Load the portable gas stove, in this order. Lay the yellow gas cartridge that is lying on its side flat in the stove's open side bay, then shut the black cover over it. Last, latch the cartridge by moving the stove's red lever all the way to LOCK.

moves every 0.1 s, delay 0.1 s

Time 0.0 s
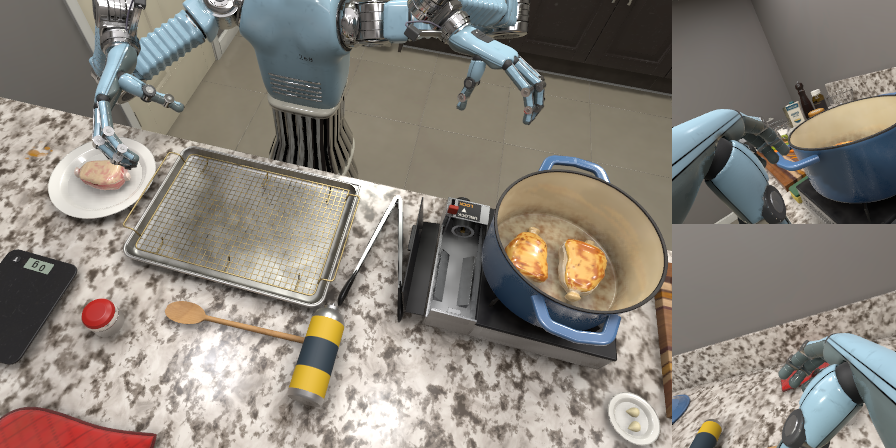C558 R424643386577555467460501408108t516523626i525655627m507655627r489656622l472656603e373681465 L579652411505591459421529555108t516477626i525345627m507345627r489344622l472344603e602655490

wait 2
L499501500
L498502498500501501500
L497503497500501502500
L496504496500501502500e501505495
L494505494500502502500e500507491
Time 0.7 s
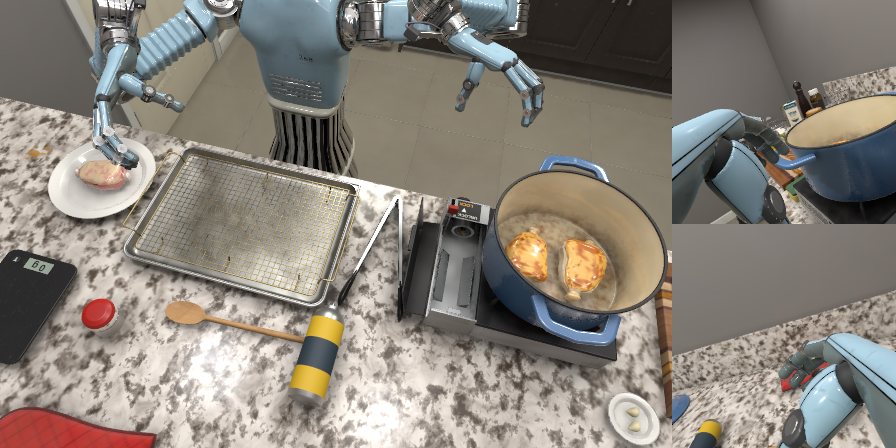C558 R424643386577555467460501408108t516523626i525655627m507655627r489656622l472656603e373681465 L578653410503591459421528555108t516477626i525345627m507345627r489344622l472344603e602655490

L493507493500502503500e500506492
L491508492500502504500e500506491
L489508491500503504500e499506489
L488509490500504504500e499507490
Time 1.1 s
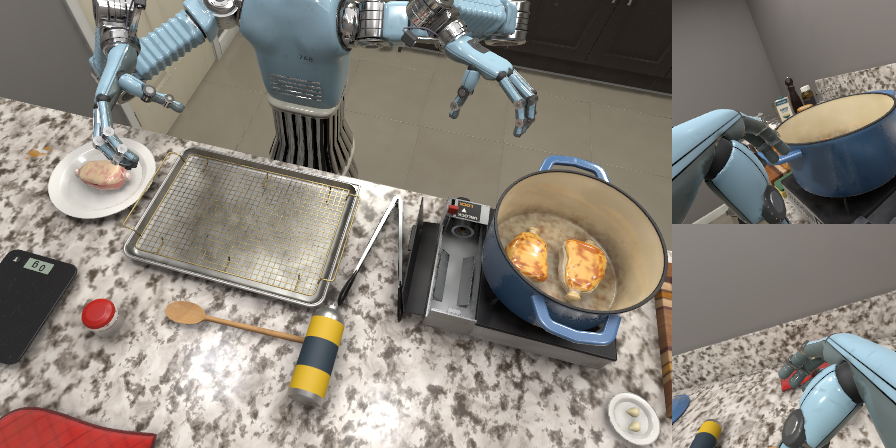C558 R424643386577555467460501408108t516523626i525655627m507655627r489656622l472656603e373681465 L575656407498591459422524558108t516477626i525345627m507345627r489344622l472344603e602657486

L486510489500504505500e499508488
L484510488500504505500e499508486
L482509487499505505500e496507484
L480509486500505505500e497507483
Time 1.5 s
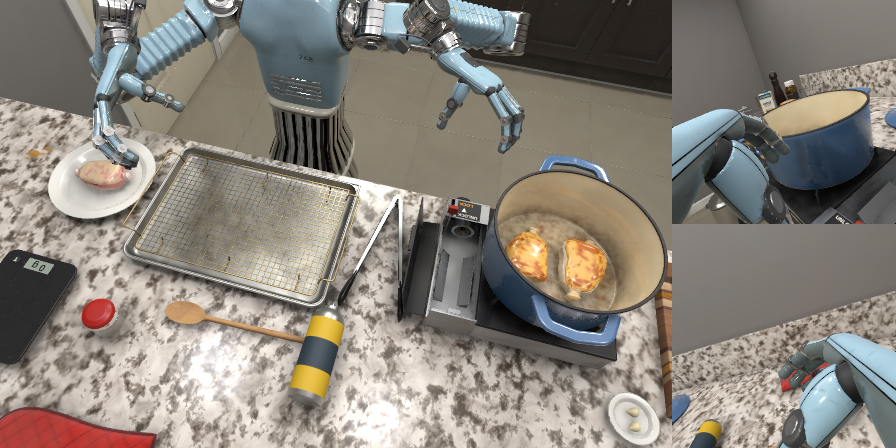C558 R424643386577555467460501408108t516523626i525655627m507655627r489656622l472656603e373681465 L568661402489591460424519562108t516477626i525345627m507345627r489344622l472344603e601660480

L478509486500505505500e497505483
L477509486500506505500e496504484
L475508487500506505500e495505481
L473507487500506505500e494504479
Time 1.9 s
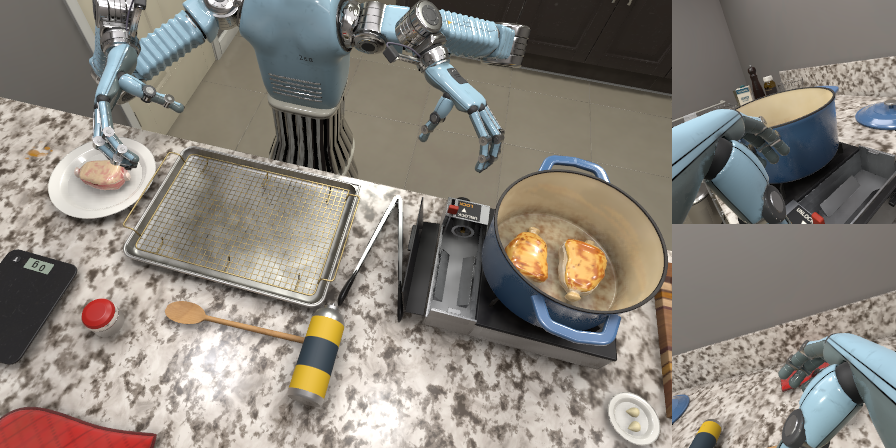C558 R424643386577555467460501408108t516523626i525655627m507655627r489656622l472656603e373681465 L558665396479590461428513568108t516477626i525345627m507345627r489344622l472344603e600662473

L472506487500506505500e493502479
L472505487500506504500e494500481
L472504488499506504500e492499481
L471504489500506504500e491496481
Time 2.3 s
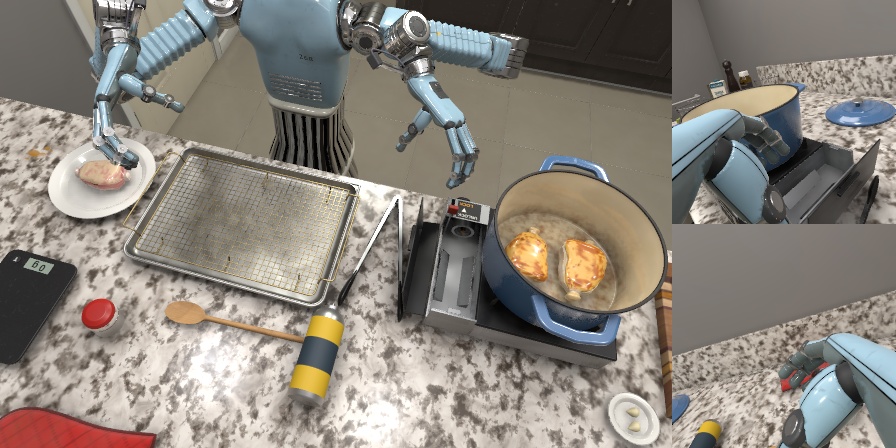C558 R424643386577555467460501408108t516523626i525655627m507655627r489656622l472656603e373681466 L546668390470588464434508574108t516477626i525345627m507345627r489344622l472344603e597662463

L471502490500505503500e492494481
L472501492499505503500e490493482
L473500493500505503500e491494483
L475500493500504502500e491491484
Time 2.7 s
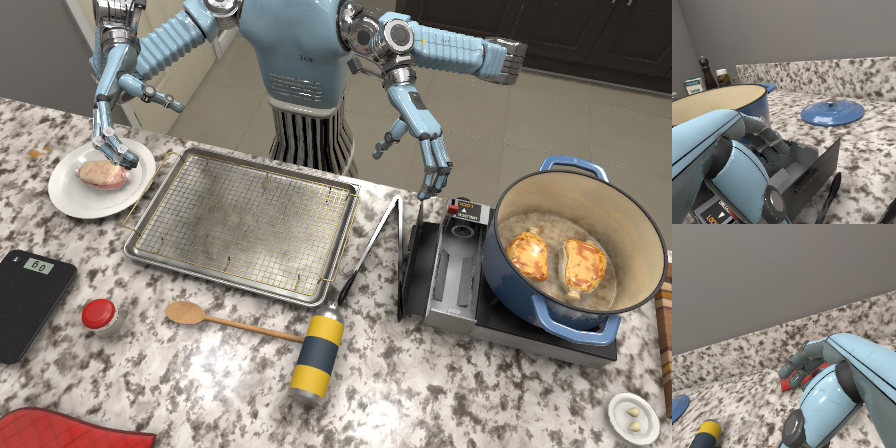C558 R424643386577555467460501408108t516523626i525655627m507655627r489656622l472656603e373681465 L533669385464587466439506579108t516477626i525345627m507345627r489344622l472344603e593659455

L477499493499504502500e491488488
L479498494e492485490
L482498496500502501500e492484491
L483497496500502501500e494483494
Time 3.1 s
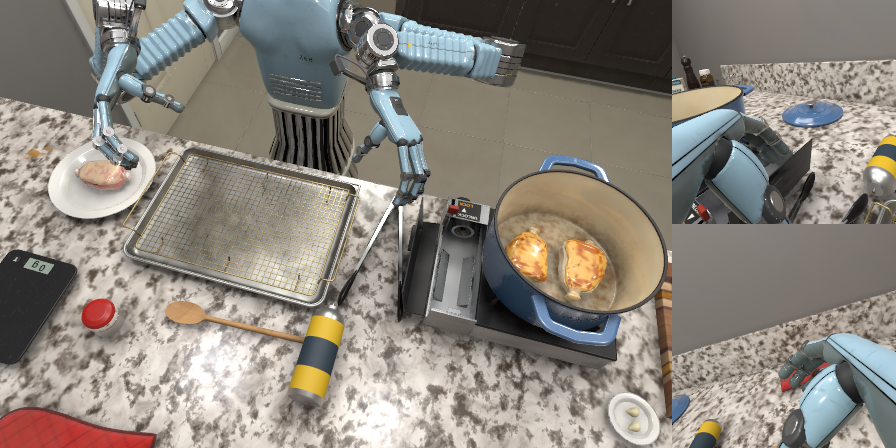C558 R424643386577555467460501408108t516523626i525655627m507655627r489656622l472656603e373681465 L521669382460586467443505582108t516477626i525345627m507345627r489344622l472344603e587652448

L486496496499501502500e494483496
L489496496e495482498
R500499501 L492496497499500501500e495482500
L494495498499499501500e497484501
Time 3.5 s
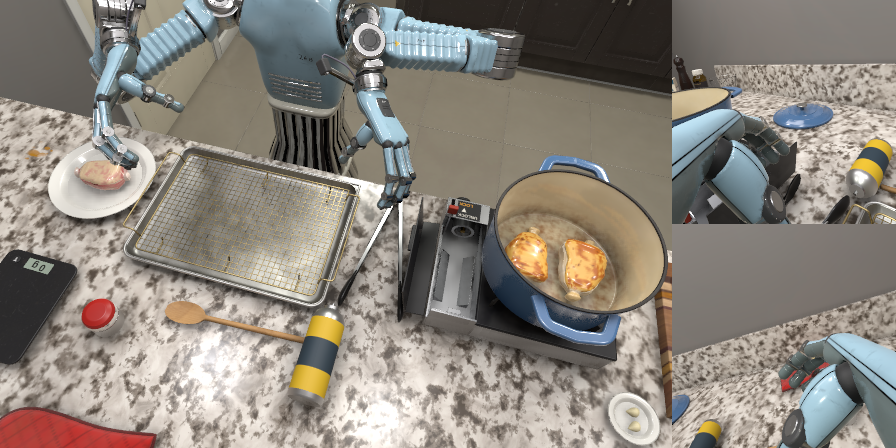C558 R424643386577555467460501408108t516523626i525655627m507655627r489656622l472656603e373681465 L516667380458585467444505583108t516477626i525345627m507345627r489344622l472344603e585646446

L496495498499498502500e497484502
L498495498499498502500e497485503
L500495498499498502500e498487504
L502496498499497502500e498487505
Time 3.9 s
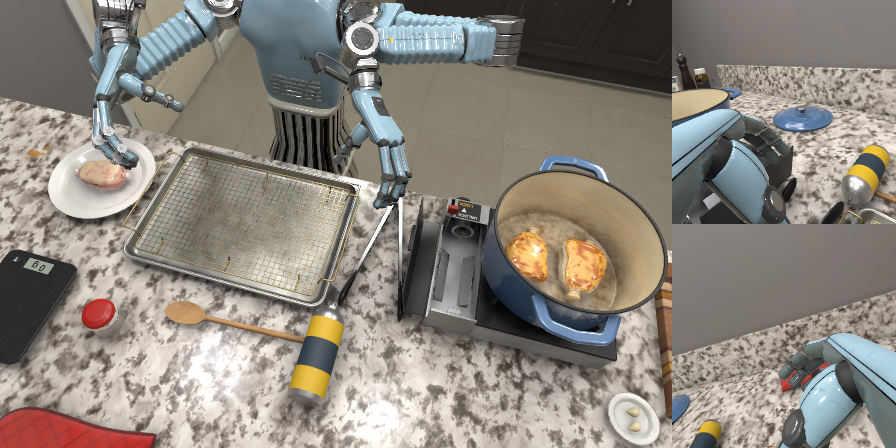C558 R424643386577555467460501408108t516523626i525655627m507655627r489656622l472656603e373681465 L514665379457583465442504581108t516477626i525345627m507345627r489344622l472344603e583639446

L503496499499497502500e499488506
L503495500499497502500e499488506
L504496500500497502500e499489506
L505497500500497502500e500491506
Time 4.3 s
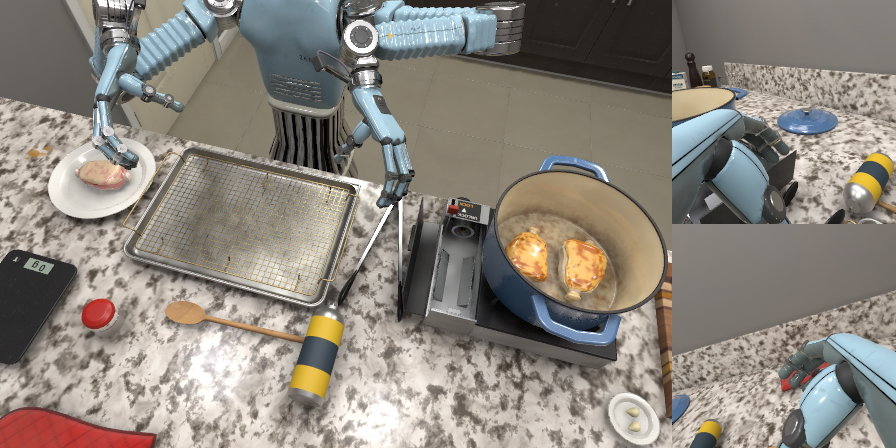C558 R424643386577555467460501408108t516523626i525655627m507655627r489656622l472656603e373681465 L515663378456581461438504578108t516477626i525345627m507345627r489344622l472344603e582634449

L505497500499497503500e501494506
L505497500499497503500e500493506
L505498500500497502500e501493506
L505497500500497502500e501495505
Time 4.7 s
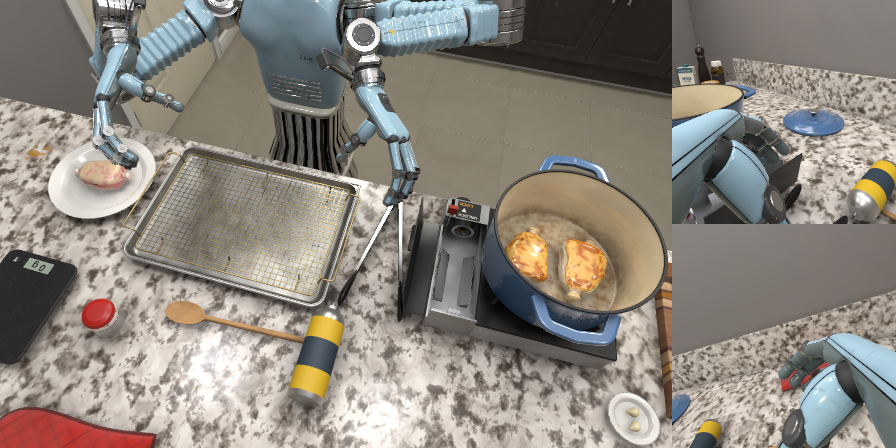C558 R424643386577555467460501408108t516523626i525655627m507655627r489656622l472656603e373681465 L517662378455579459434502575108t516477626i525345627m507345627r489344622l472344603e583630452

L505498501499497502500e501496505
L505499501499498502500e501497505
L504499501500498502500e502497505
L503499501500498502500e501497504
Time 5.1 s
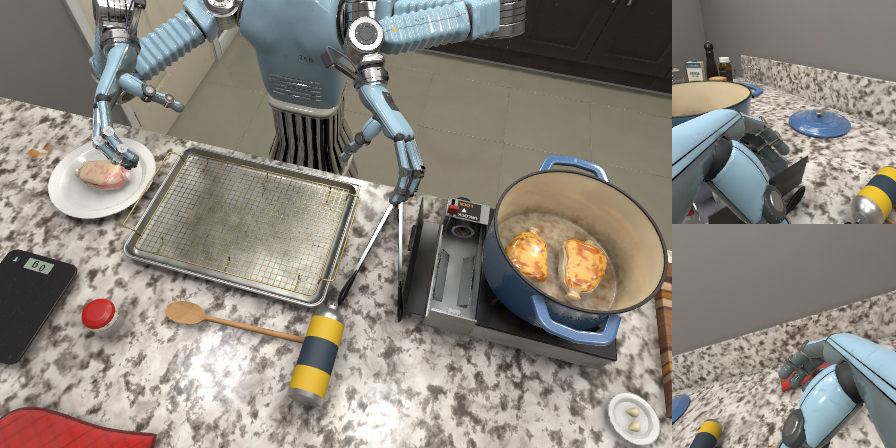C558 R424643386577555467460501408108t516523626i525655627m507655627r489656622l472656603e373681465 L519661378454577456431500573108t516477626i525345627m507345627r489344622l472344603e583628454

L503499500500499502500e501498504
L502499500500499501500
L502499501500499501500
hold
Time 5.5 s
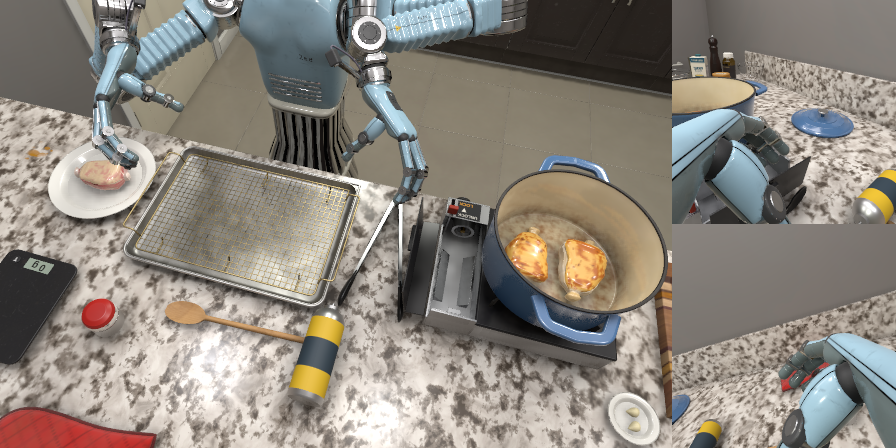C558 R424643386577555467460501408108t516523626i525655627m507655627r489656622l472656603e373681465 L520661378453576455430498571108t516477626i525345627m507345627r489344622l472344603e584627456

L501500500
hold
hold
L499500500500499500500t500499500i500501500m500501500r500501500l500501501
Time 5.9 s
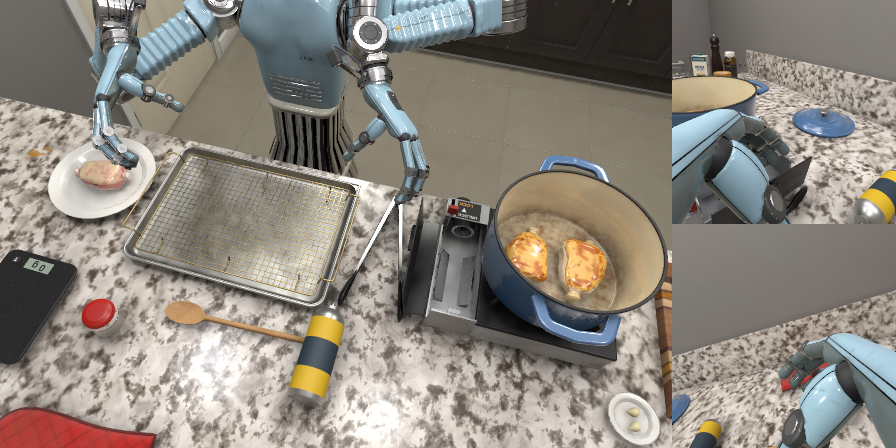C558 R424643386577555467460501408108t516523626i525655627m507655627r489656622l472656603e373681465 L521661378452576455430497571108t516477626i525345627m507345627r489344622l472344603e584628456

L498503495500498500500t500492502i500512500m500512500r500512500l500507503
L495507488500498500500t500490502l500509503
L490513478501496500500t500489500i500510500m500510500r500510500
L487518470502493500500t500494500i500499500m500499500l500503499e470484472
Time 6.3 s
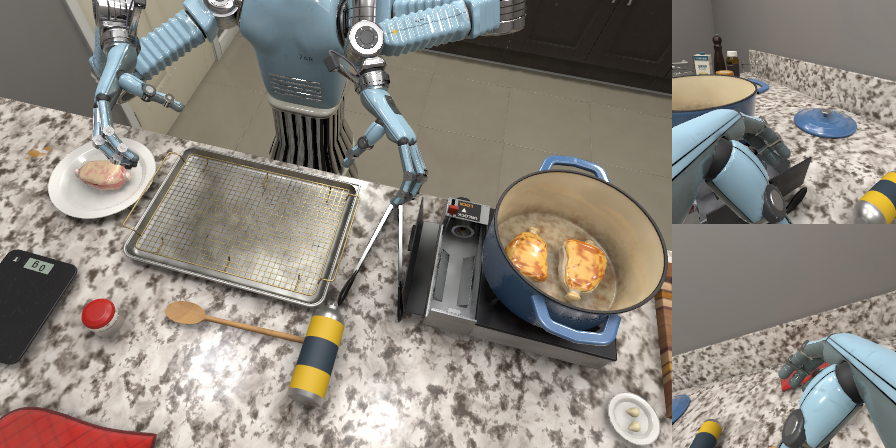C558 R424643386577555467460501408108t516523626i525655627m507655627r489656622l472656603e373681465 L519663374453576454427497569097t516470628i525356627m506356627r489355622l472353607e579625450

L485521465502492500500t500494499i500502501m500501500e464485468
L484521463501492499500t500499499i500501500e461490467
L485522462501492499500t500494501i500506501m500504500e460497467
L484522462502492500500t500488502i499511501m500507500e460502469
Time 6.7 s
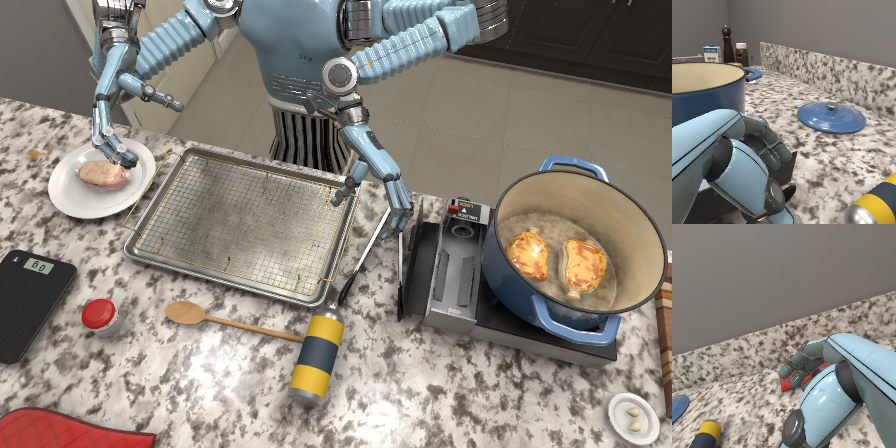C558 R424643386577555467460501409108t516523626i525655627m507655627r489656622l472656603e373681465 L513673358460578452420496560091t516465628i525358628m506357627r489357622l472354606e562620436

L484522463501492500500t500502500i500500499m500501500e459505471
L484522463501493500500t500503498i500499500m500500501
L484521462501493500500t500507497i501493499m500496500
L484521462501492500500m500498500
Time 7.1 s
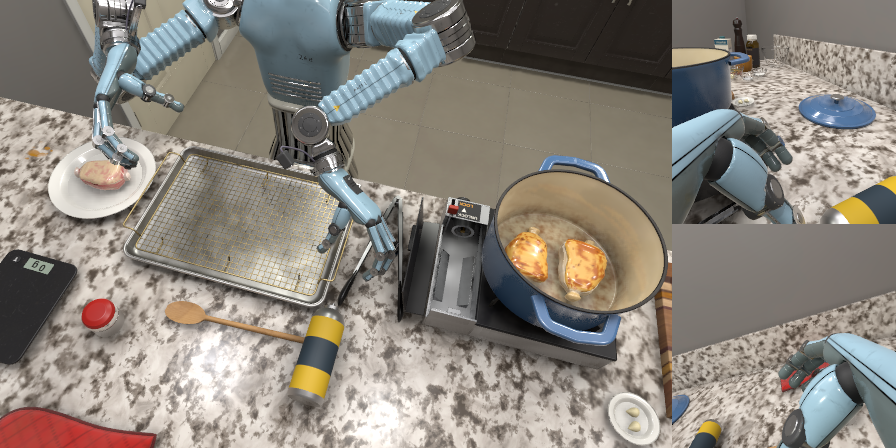C558 R424643386577555467460501409108t516523626i525655627m507655627r489656622l472656603e373681465 L507682343465579450414494551086t516463628i525361628m506360627r489357622l472354606e548623426

L484521464501492500500
L485520467501493499500e458524483
L490514476500495499500e466519488
L494508485500497500500e479514493
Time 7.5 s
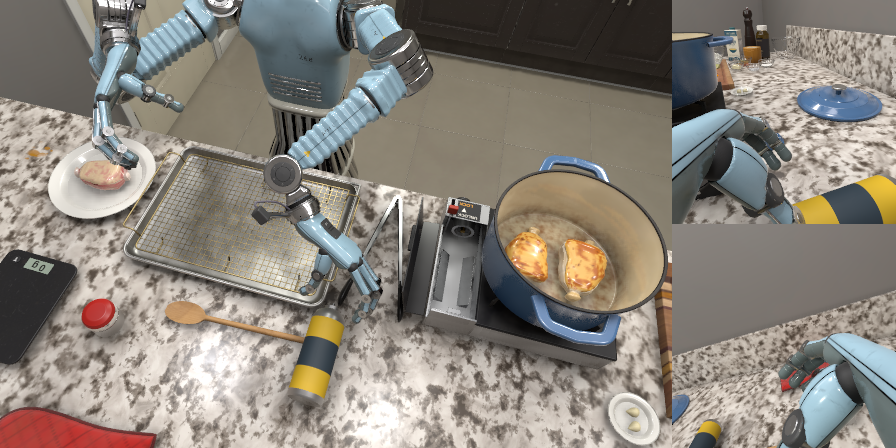C558 R424643386577555467460501409108t516523626i525655627m507655627r489656622l472656603e373681465 L501692326471581449409493540090t516465627i525358628m506358628r489357622l472354606e529633416

L497504493e491508497
Le497502499
hold
hold
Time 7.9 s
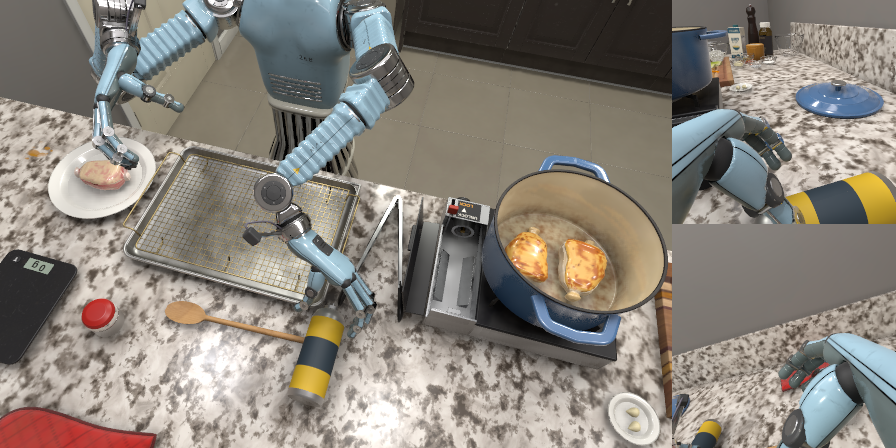C558 R424643386577555467460501408108t516523626i525655627m507655627r489656622l472656603e373681465 L499694322473581448408493538090t516465627i525358628m506358628r489357622l472354606e524637415

hold
hold
L500503497
L498508493
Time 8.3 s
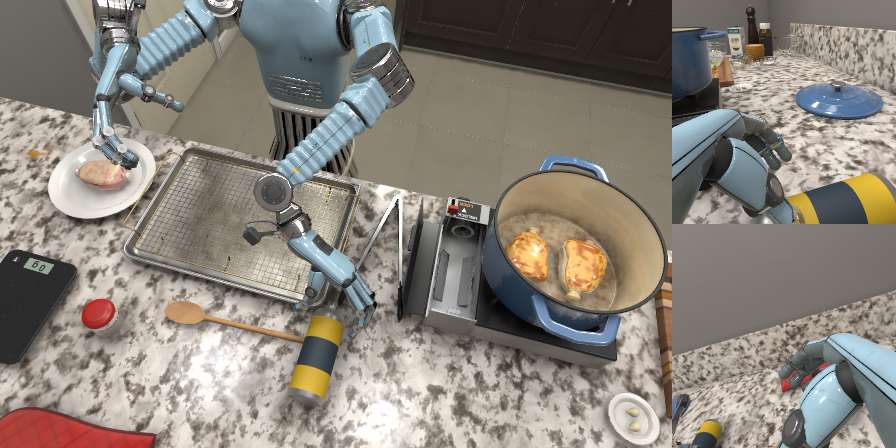C558 R424643386577555467460501408108t516523626i525655627m507655627r489656622l472656603e373681465 L499694322473581448408493538090t516465627i525358628m506358628r489357622l472354606e524637415

L496516488
L495521484
L495522483
L495521485
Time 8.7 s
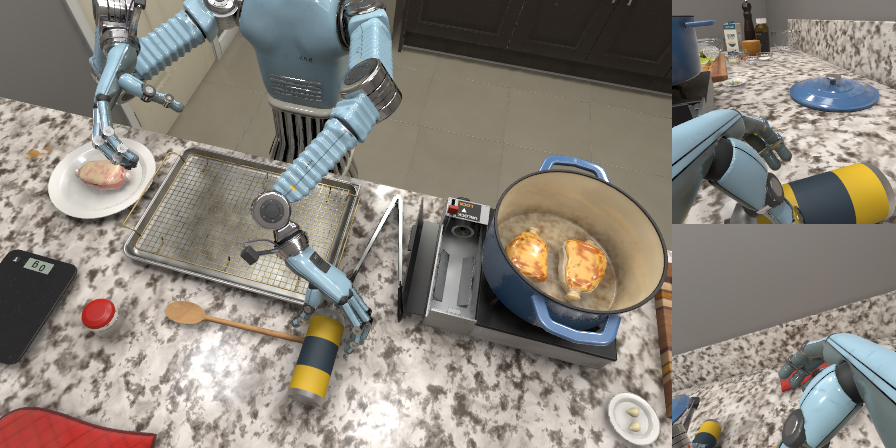C558 R424643386577555467460501408108t516523626i525655627m507655627r489656622l472656603e373681465 L497703315473581449408493538090t516465627i525358628m506358628r489357622l472354606e517646412

L495519489
L496516491
L498511494
L499507497
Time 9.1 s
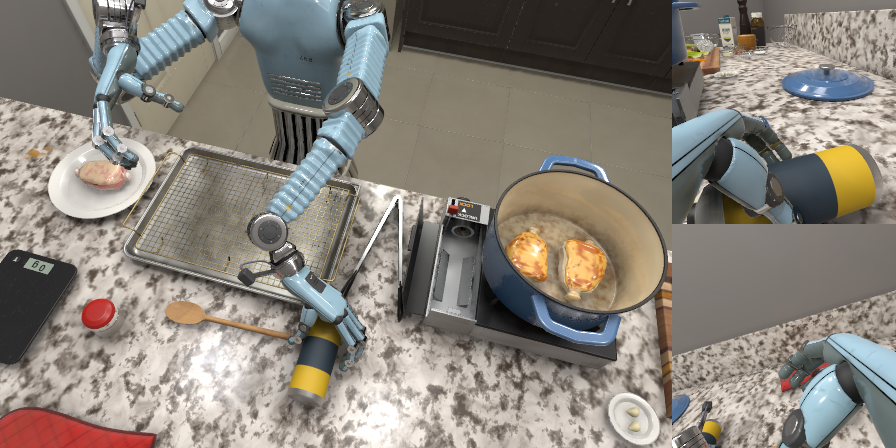C558 R424643386577555467460501408108t516523626i525655627m507655627r489656622l472656603e373681465 L495710311473581448408493538090t516465627i525358628m506358628r489357622l472354606e511654412

hold
hold
hold
L500500500
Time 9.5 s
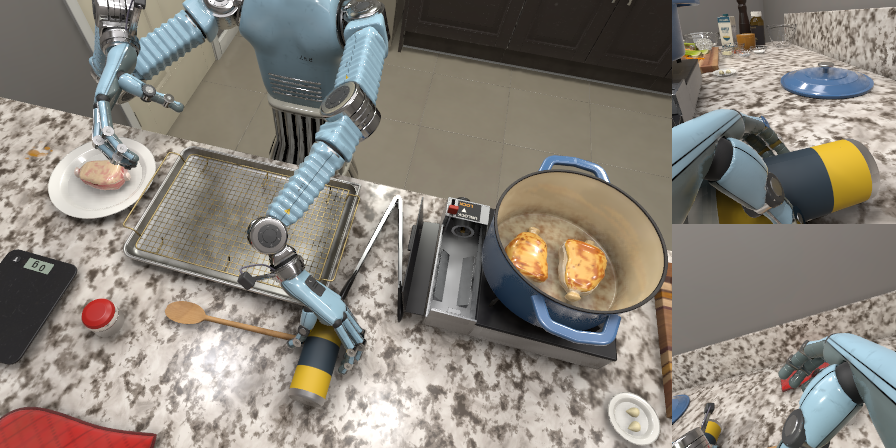C558 R424643386577555467460501408108t516523626i525655627m507655627r489656622l472656603e373681465 L495711310473581448408493538090t516465627i525358628m506358628r489357622l472354606e510656412

hold
hold
hold
Lt500492501i500508500m500508500r500508500l500509500
Lt500488501i500512500m500512500r500512500l500513500
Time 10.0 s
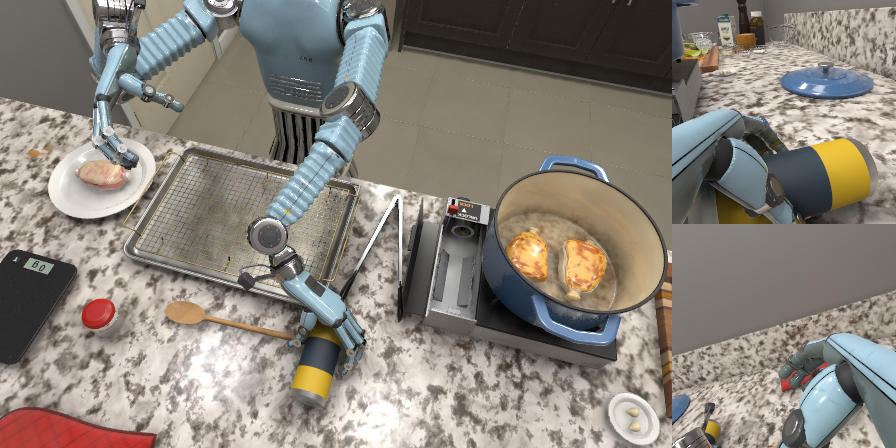C558 R424643386577555467460501408108t516523626i525655627m507655627r489656622l472656603e373681465 L495711310473581448408493538090t516464627i525358628m506358628r489357622l472354606e510656412

Lt500488501i500512500m500512500r500512500l500512500
Lt500501500i500504500m500512500r500512500l500512500
Lt500496501i499504501m500501500r500503500l500502500
Lt500486501i499511501m500503500
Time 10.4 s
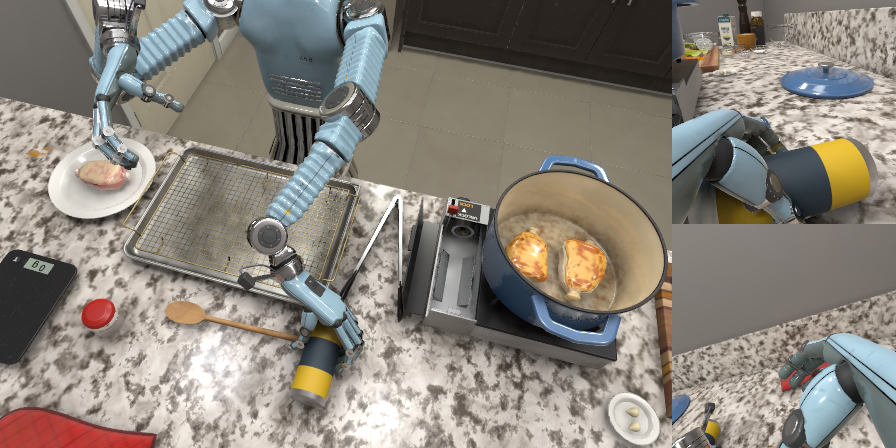C558 R424643386577555467460501408108t516523626i525655627m507655627r489656622l472656603e373681465 L495711310473581448408493538074t516459628i525366627m506370628r489373622l473372606e510656412

Lt501474500i499516500m500504499
Lt501475500i499518500m500507499
L501498500i499520500m500510499r500505500l500501500
L501494500500501500500t501480499i499522500m500512499
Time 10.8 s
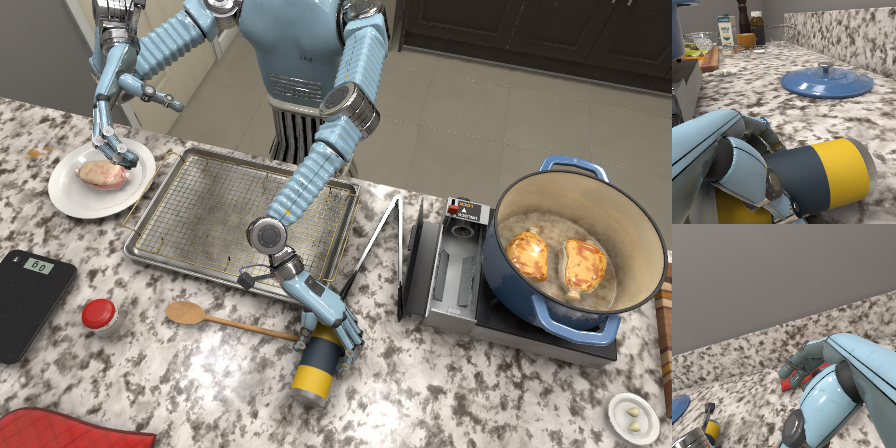C558 R424643386577555467460501408108t516523626i525655627m507655627r489656622l472656603e373681465 L495711310473581448408493538067t516449629i525365627m506367627r489370622l472369606e510656412

L503488499500503500500
L506482499499506500500
L509480498499509500500e524476501
L513485497500513500500
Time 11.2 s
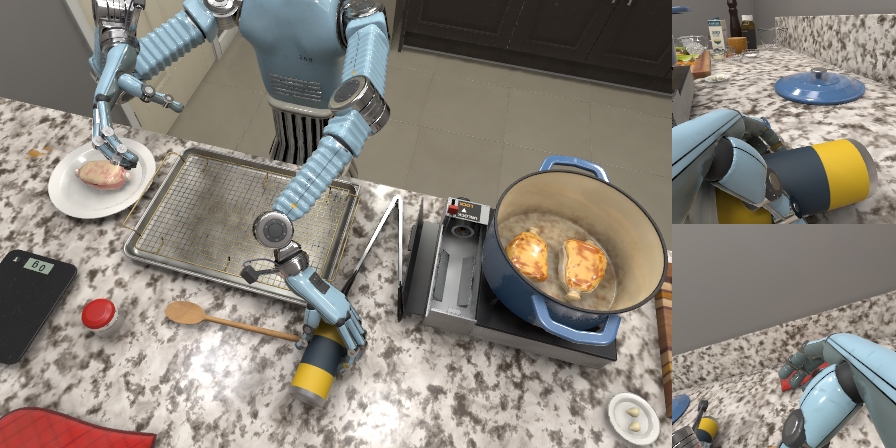C558 R424643386577555467460501408108t516523626i525655627m507655627r489656622l472656603e373681466 L497705309468581450411493546067t516450629i525365627m506367628r489371622l472370606e517649412

L515491496500516500500
L517496496500518500500
L517498496500518500500
L517500497500518500500
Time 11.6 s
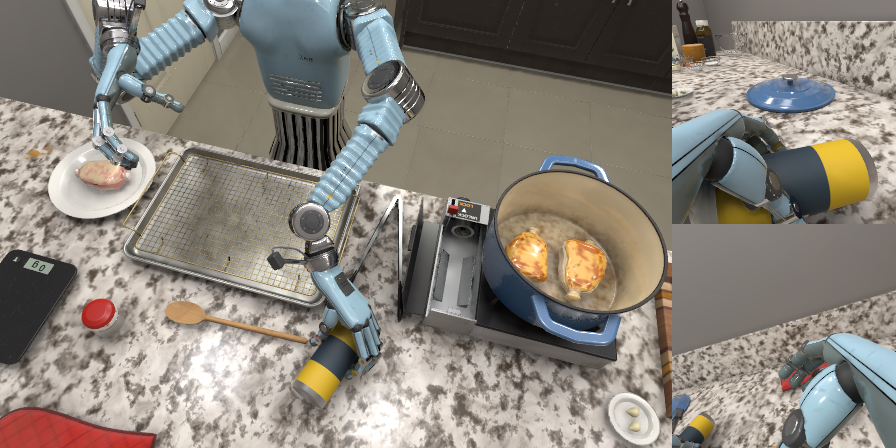C558 R424643386577555467460501408108t516523626i525655627m507655627r489656622l472656603e373681466 L503703308458581459424493565067t516450629i525365627m506367628r489371622l472370606e530645413

L517502496500518500500
L517504496500518500500
L515507497500516500500
L510509497500511500500
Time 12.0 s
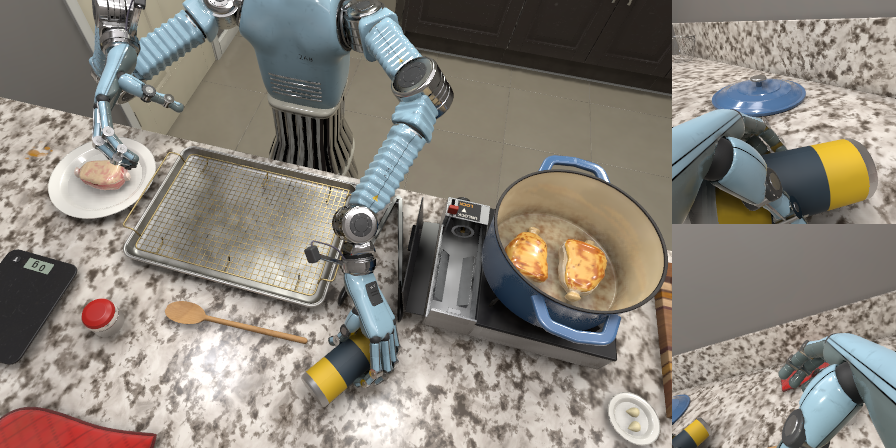C558 R424643386577555467460501408108t516523626i525655627m507655627r489656622l472656603e373681466 L509705307449581472445493583067t516450629i525365627m506367628r489371622l472370606e544645416

L507510498500507500500
L504508499500504500500e502504500
L503506500e499502499
Le499500500
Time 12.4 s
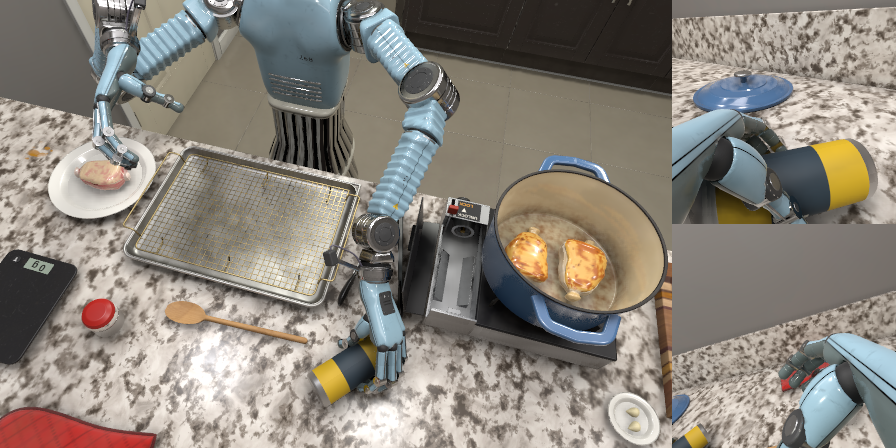C558 R424643386577555467460501408108t516523626i525655627m507655627r489656622l472656603e373681465 L512710306446581478453493588067t516450629i525365627m506367628r489371622l472370606e547648416

hold
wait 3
L500498501
hold
L500497501
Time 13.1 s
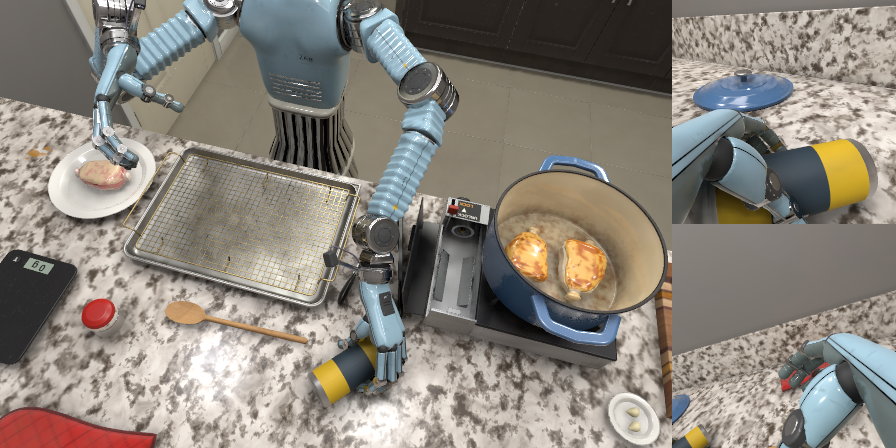C558 R424643386577555467460501408108t516523626i525655627m507655627r489656622l472656603e373681466 L512711306446581478453493588067t516450629i525365627m506367628r489371622l472370606e547648416

hold
hold
hold
L500499501500501500500t501488500i499514501m500508500r500504500
Lt500497500i500503500m500502500r500501500
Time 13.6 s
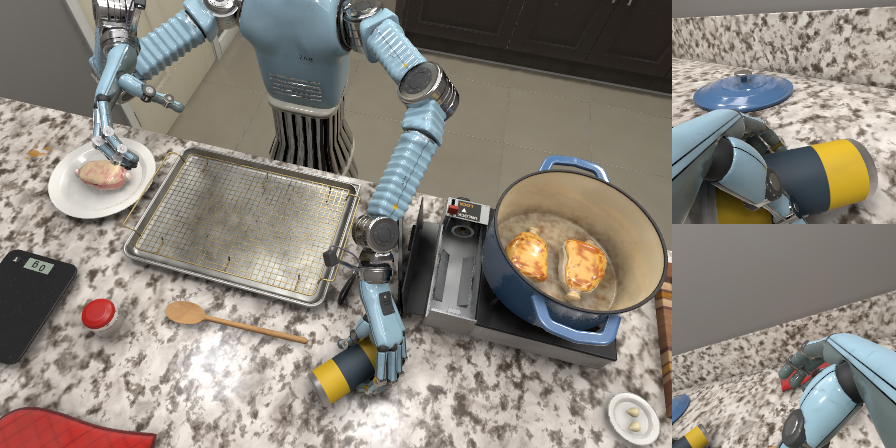C558 R424643386577555467460501408108t516523626i525655627m507655627r489656622l472656603e373681466 L512710306446581478453493588067t516450629i525365627m506367628r489371622l472370606e547648416

Lt500502500i500498500m500498500r500498500l500498500
Lt500503500i500496500m500496500r500496500l500496500
Lt500507500i500494500m500494500r500492500l500491500
Lt501513498i500491500m500490499r500489499l500485500
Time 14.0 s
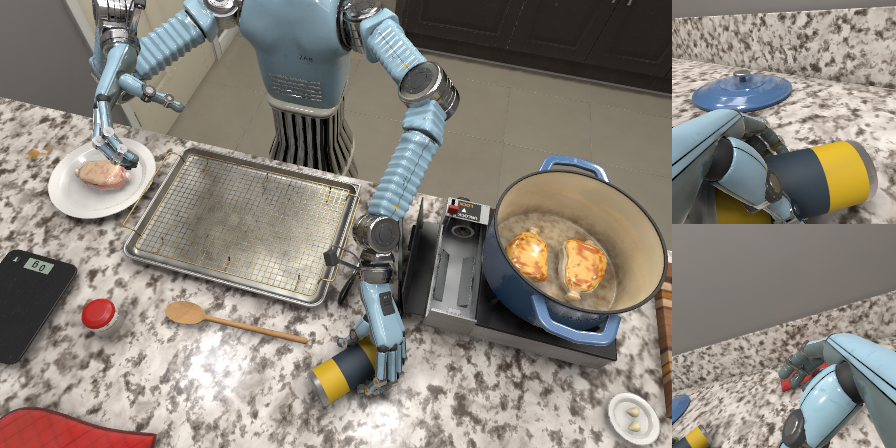C558 R424643386577555467460501408108t516523626i525655627m507655627r489656622l472656603e373681466 L512710306446581478454493588074t516453629i525362628m506364628r489367623l472367606e547648416

Li500496500m500493500r500488500l500488500
Lt500507499r500493500
Lt500502499i499501500r500498500
L498499499499499498500m500501500
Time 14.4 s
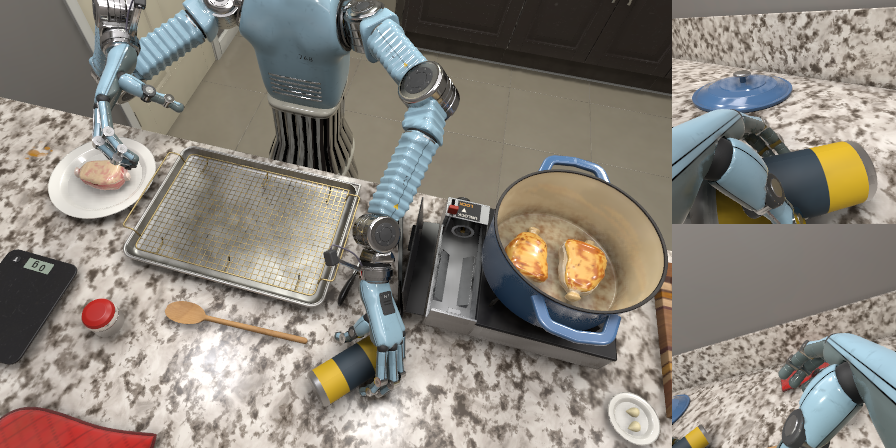C558 R424643386577555467460501408108t516523626i525655627m507655627r489656622l472656603e373681466 L512710306446581478454493588092t516465627i525356628m507356628r488355622l472353606e547648416

L496498498499499494500
L494496497499499489500
L492495496499499486500
L490495495499499485500
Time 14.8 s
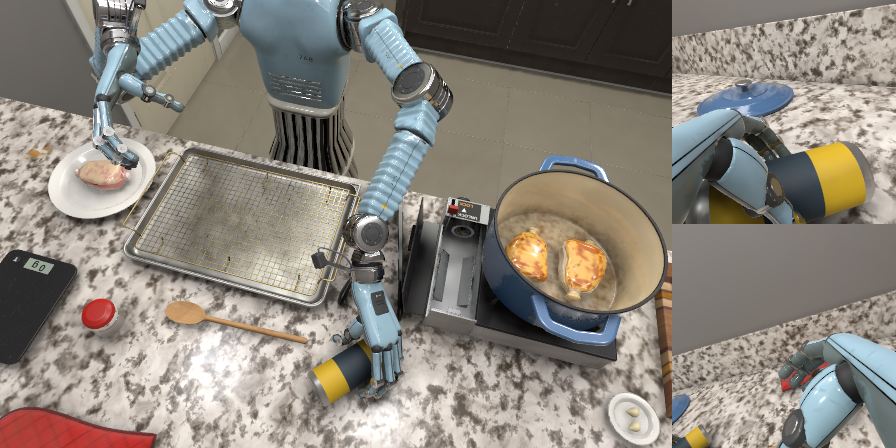C558 R424643386577555467460501408108t516523626i525655627m507655627r489656622l472656603e373681466 L510709305459588476452501588092t516465627i525356628m507357628r488356622l472353606e541647415

L490495495498498484500
L490497495498498484500
L490499495498498484500
L490502495499498484500e468508496
